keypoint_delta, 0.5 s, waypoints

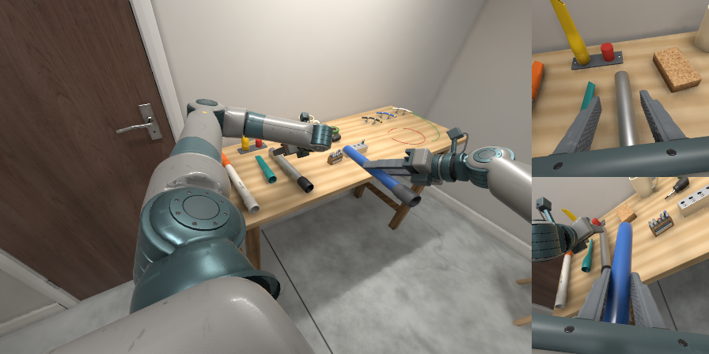R 326 407 519, -55 52 66, 77 63 14, 31. L 71 492 746, -36 63 69, 89 0 46, 62. Camera 1394, 0 65 76, 100 0 0

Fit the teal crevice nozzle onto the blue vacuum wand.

R500499500523520504476481495 L434488400531508492522509512
